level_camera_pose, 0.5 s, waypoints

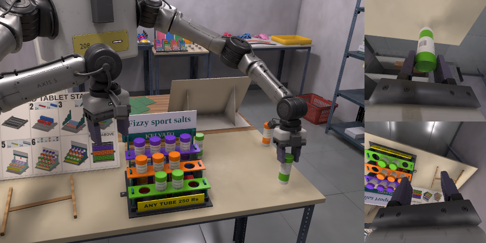R -170 335 643, 0 100 1, -76 0 -65, 60. L 374 545 884, 3 98 -17, 99 0 16, 40. Base. Camera 695, 1 42 91, 100 -2 0
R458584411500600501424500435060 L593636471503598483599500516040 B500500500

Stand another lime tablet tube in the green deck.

L548622464494599484592500462034
